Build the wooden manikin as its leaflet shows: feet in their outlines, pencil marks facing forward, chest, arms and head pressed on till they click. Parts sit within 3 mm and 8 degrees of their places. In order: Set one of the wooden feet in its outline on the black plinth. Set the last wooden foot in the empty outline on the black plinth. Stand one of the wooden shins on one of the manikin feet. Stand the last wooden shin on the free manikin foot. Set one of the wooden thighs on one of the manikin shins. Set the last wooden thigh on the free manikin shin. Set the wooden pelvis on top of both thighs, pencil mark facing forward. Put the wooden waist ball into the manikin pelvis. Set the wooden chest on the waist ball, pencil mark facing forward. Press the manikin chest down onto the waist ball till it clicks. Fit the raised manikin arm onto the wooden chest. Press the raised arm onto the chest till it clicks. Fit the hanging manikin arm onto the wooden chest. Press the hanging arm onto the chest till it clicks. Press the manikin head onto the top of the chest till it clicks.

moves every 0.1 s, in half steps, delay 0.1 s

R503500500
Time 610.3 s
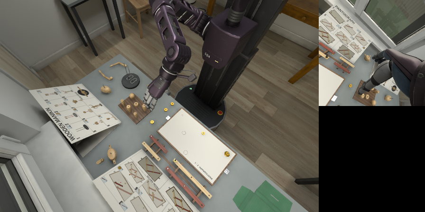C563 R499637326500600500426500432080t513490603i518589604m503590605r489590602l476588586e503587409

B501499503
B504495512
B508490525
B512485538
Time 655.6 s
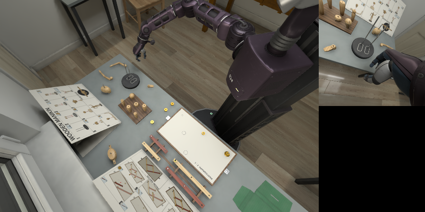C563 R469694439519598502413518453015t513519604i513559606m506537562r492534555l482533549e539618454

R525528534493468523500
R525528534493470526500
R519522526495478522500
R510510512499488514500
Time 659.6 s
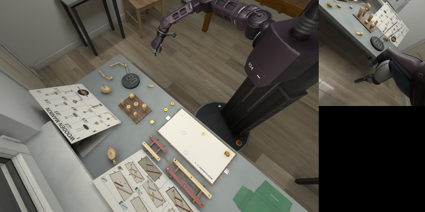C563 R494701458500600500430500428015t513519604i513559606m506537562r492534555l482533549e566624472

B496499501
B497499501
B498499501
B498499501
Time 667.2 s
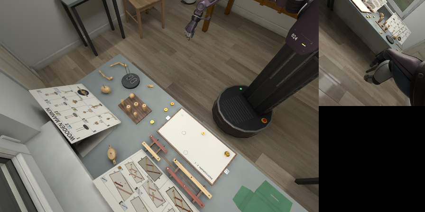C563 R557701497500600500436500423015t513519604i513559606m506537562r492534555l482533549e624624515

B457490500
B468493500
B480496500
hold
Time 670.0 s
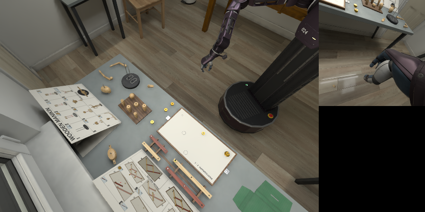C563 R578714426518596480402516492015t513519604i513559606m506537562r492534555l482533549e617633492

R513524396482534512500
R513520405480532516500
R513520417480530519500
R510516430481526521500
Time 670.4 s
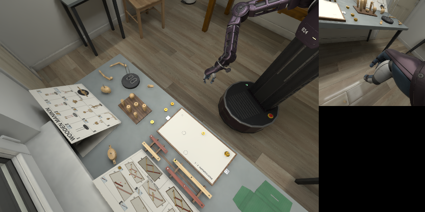C563 R579719406503594466401508513015t513519604i513559606m506537562r492534555l482533549e617644477

R512514441484522518500e518544449
R507508464490514510500
hold
hold
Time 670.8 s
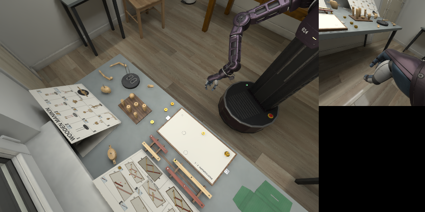C563 R580721396490590458403501525015t513519604i513559606m506537562r492534555l482533549e620652468

hold
hold
hold
B492503500
B477508500
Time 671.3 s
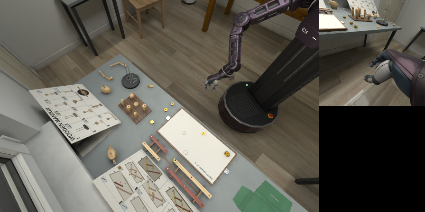C563 R580721396490590458403501525015t513519604i513559606m506537562r492534555l482533549e622653468

B462512500
R512492498500500503500 B452516499
B449517499
B452516499
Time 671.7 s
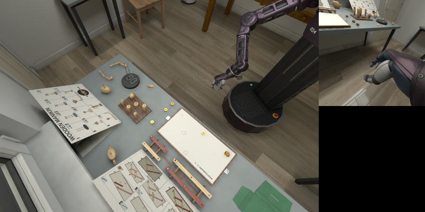C563 R598721397489590457403500525015t513519604i513559606m506537562r492534555l482533549e641653469

B460513500
B475508500
hold
hold
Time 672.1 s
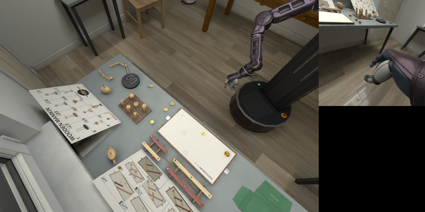C563 R613720397489590457403500525015t513519604i513559606m506537562r492534555l482533549e653653469

hold
hold
R504496499
hold
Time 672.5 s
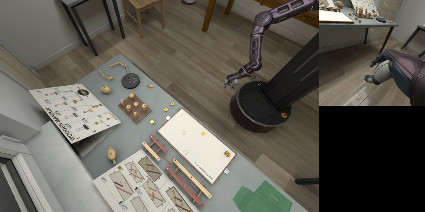C563 R612721397489590457403500525015t513519604i513559606m506537562r492534555l482533549e653653469

hold
hold
R502502499
R502506499e500508500
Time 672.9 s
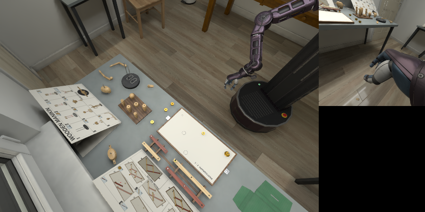C563 R612721397489590458403500525015t513519604i513559606m506537562r492534555l482533549e653653469

R502512499e500514500
R503520500e498522501
R503528500e498528501
R502536499e500536500
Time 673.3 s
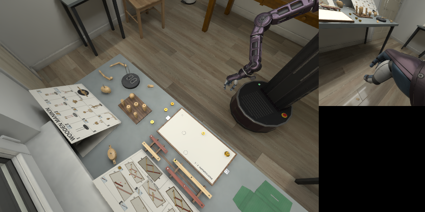C563 R612724397489590458403500525015t513519604i513559606m506537562r492534555l482533549e653655469

R502540499e500542500
R502546499e502548499
R502552499e503550497
R502554499e503550497
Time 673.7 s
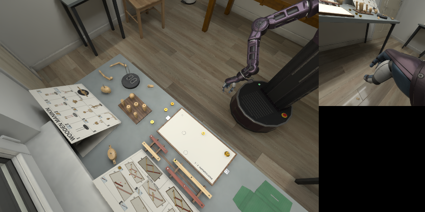C563 R612733397489590458403500525015t513519604i513559606m506537562r492534555l482533549e653666469

R502550499e502550499
R503548500e501548502
R503546500e501546502
R500542500e498544501
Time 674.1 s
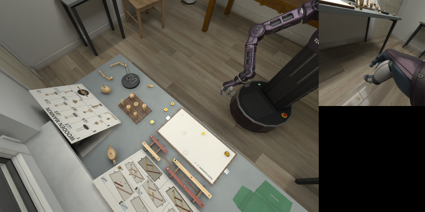C563 R612742397489590458403500525015t513519604i513559606m506537562r492534555l482533549e653673469

R500544500e500546500
R502544499e500546500
R502546499e500546500
R502544499e500546500
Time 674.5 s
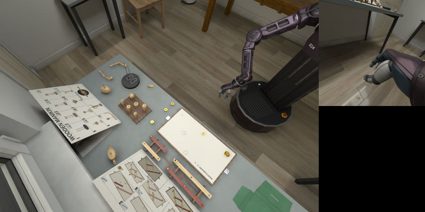C563 R612753397489590458403500525015t513519604i513559606m506537562r492534555l482533549e653685469

R502544499e500546500
R503542500e498544501
R502544499e500546500
R500544500e500546500
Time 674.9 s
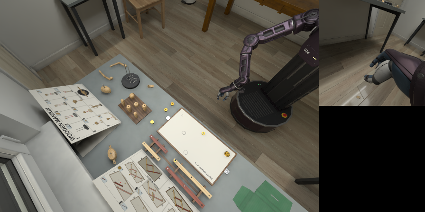C563 R612762397489590457403500525015t513519604i513559606m506537562r492534555l482533549e653694469

R502544499e500546500
R502542499e498544501
R502546499e500548500
R500546500e500548500
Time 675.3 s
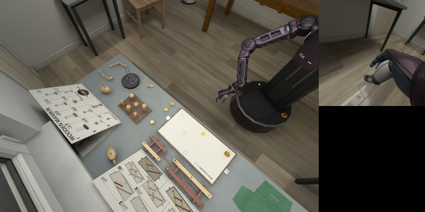C563 R612769397489590458403500525015t513519604i513559606m506537562r492534555l482533549e653700469

R500548500e500548500
R502546499e500546500
R503544500e500546500
R503540500e498542501
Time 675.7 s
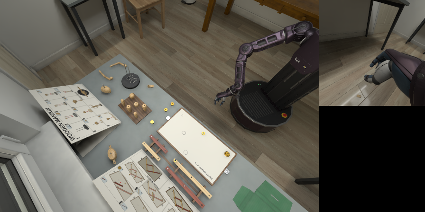C563 R612779397489590458403500525015t513519604i513559606m506537562r492534555l482533549e653710469

R500544500e500544500
R500544500e500546500
R502546499e500546500
R502546499e500548500
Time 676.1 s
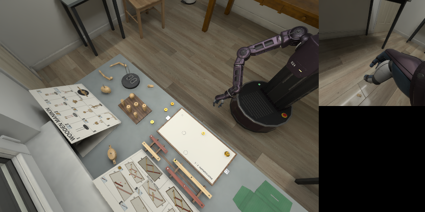C563 R612788397489590458403500525015t513519604i513559606m506537562r492534555l482533549e653719469

R502544499e500546500
R502544499e501546502
R500542500e500544500
R500544500e500544500
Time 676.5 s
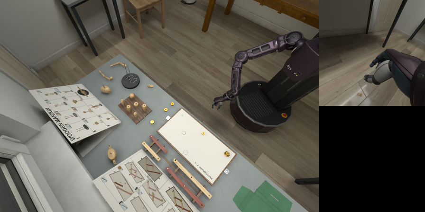C563 R612797397489590458403500525015t513519604i513559606m506537562r492534555l482533549e653728469

R500542500e500544500
R503544500e500544500
R502542499e500544500
R502542499e500544500
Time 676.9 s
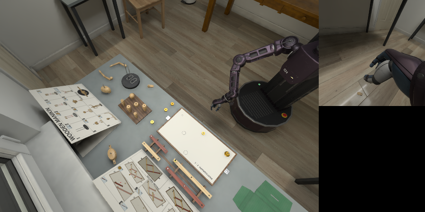C563 R612806397489590458403500525015t513519604i513559606m506537562r492534555l482533549e653736469

R500542500e500544500
R500544500e500544500
R500540500e498542501
R502534499e497540503
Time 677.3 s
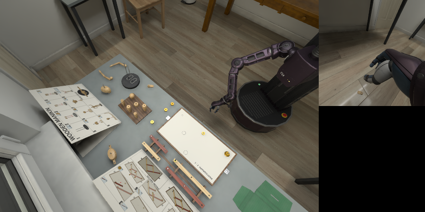C563 R612814397489590458403500525015t513519604i513559606m506537562r492534555l482533549e653745469

R503528500e495534504
R500520500e497524503
R500512500e500514500
hold
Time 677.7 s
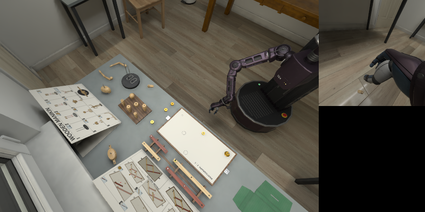C563 R612821397489590458403500525015t513519604i513559606m506537562r492534555l482533549e653752469

R502502499
hold
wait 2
R502502499
R502510499e500510500
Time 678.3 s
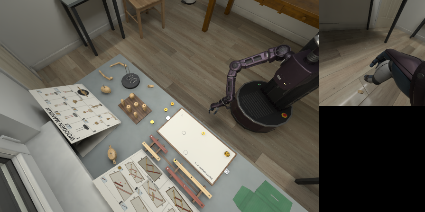C563 R612821397489590458403500525015t513519604i513559606m506537562r492534555l482533549e653753469

R500520500e498522501
R501532502e498534501
R500542500e501542502
R500552500e503550497
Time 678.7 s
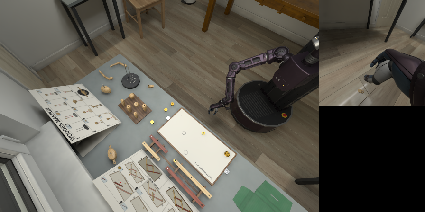C563 R612826397489590458403500525015t513519604i513559606m506537562r492534555l482533549e653756469

R502556499e505552496
R500548500e502546499
R500542500e500544500
R500542500e498544501
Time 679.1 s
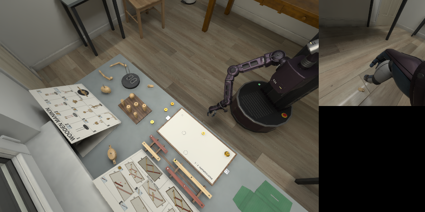C563 R612836397489590458403500525015t513519604i513559606m506537562r492534555l482533549e653766469

R503546500e500548500
R502546499e500548500
R500546500e500548500
R500548500e500548500
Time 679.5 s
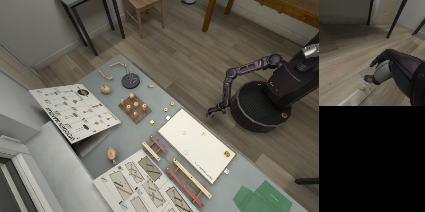C563 R612847397489590458403500525015t513519604i513559606m506537562r492534555l482533549e653777469

R500546500e500548500
R500544500e500546500
R500544500e500546500
R500546500e500546500
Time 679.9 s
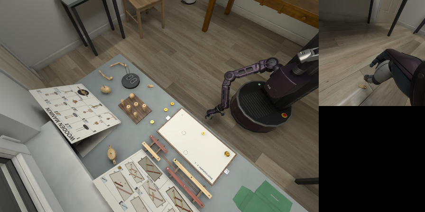C563 R612855397489590458403500525015t513519604i513559606m506537562r492534555l482533549e653785469

R500544500e500546500
R502544499e500546500
R502544499e500546500
R502544499e498544501
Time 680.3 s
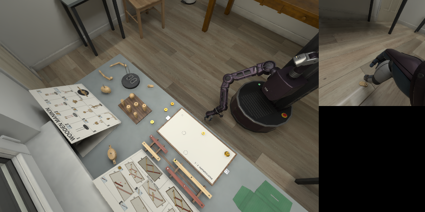C563 R612865397489590458403500525015t513519604i513559606m506537562r492534555l482533549e653796469

R500534500e495540504
R500524500e497530505
hold
R500502500
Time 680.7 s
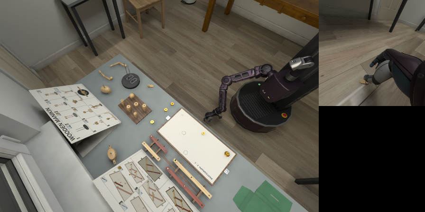C563 R613870397489590457403500525015t513519604i513559606m506537562r492534555l482533549e653802469

hold
hold
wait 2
B500498503
B500495508
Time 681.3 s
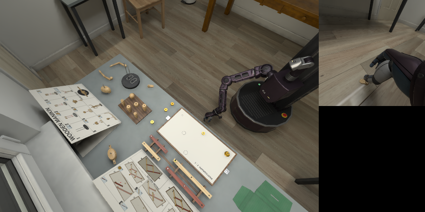C563 R612870397489590458403500525015t513519604i513559606m506537562r492534555l482533549e653802469

B500490516
B500485523
B500481531
B499477537
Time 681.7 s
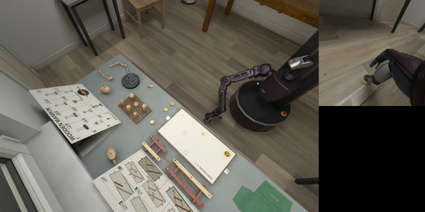C563 R613870395491590457402500521015t513519604i513559606m506537562r492534555l482533549e650802469

B500473545
B500469550
B500465556
B500461562
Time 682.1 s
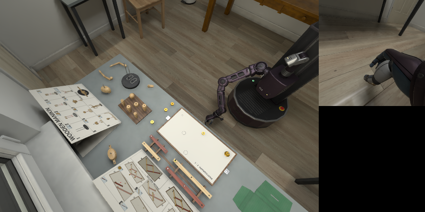C563 R615870388496590456400500509015t513519604i513559606m506537562r492534555l482533549e643802466

B501459567
B501456572
B501453576
B501451579
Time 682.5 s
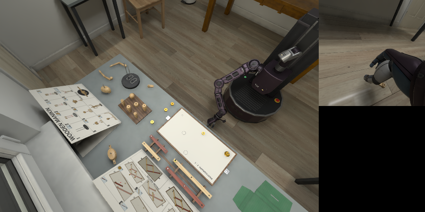C563 R620870378506590457401500487015t513519604i513559606m506537562r492534555l482533549e629802459

B502449582
B502448584
B502447586
B502446587
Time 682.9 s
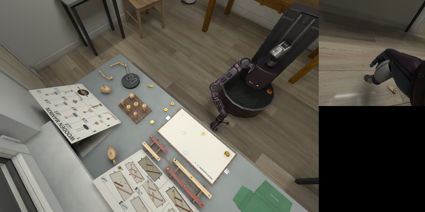C563 R628870369515590459406500466015t513519604i513559606m506537562r492534555l482533549e620802451

B502446588
B502446588
B502447587
B502447584
